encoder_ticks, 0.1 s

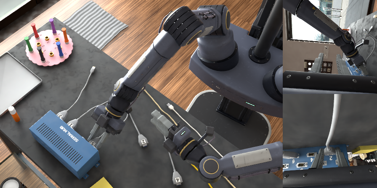R joints -14 54 -46 99 144 25 -137, 632 -346 881, 75 -12 -65, 17 99 1, 30. L joints 9 76 55 64 21 58 -11, 534 -165 1086, -27 -96 0, 0 0 -100, 34. Torso joints 526. Camera 1014 61 2070, -46 -27 -85, -53 85 2
1887,2665,1526,3178,3690,2329,489,30,2153,2910,2671,2778,2292,2706,1926,34,526

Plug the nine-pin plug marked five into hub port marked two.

1887,2664,1527,3179,3689,2330,489,43,2152,2911,2670,2776,2292,2707,1926,34,526
